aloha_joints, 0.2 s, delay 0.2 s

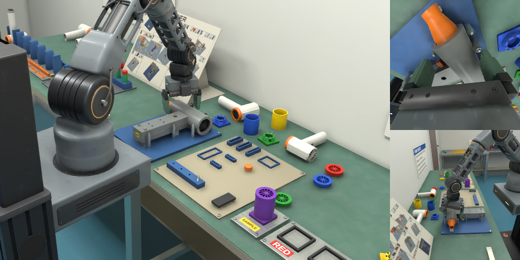R joints -17 44 97 -2 38 -45, 528 141 72, 3 -1 -100, 90 -44 3, 93. Torso joints 538. Base. Camera -518 -899 787, 64 60 -48, 70 -72 4
[-0.301, 0.762, 1.694, -0.032, 0.660, -0.787, 0.99, 0.538, 0.000, 0.000, 0.000]

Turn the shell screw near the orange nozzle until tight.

[-0.343, 0.831, 1.553, -0.024, 0.744, -0.751, 0.99, 0.538, 0.000, 0.000, 0.002]
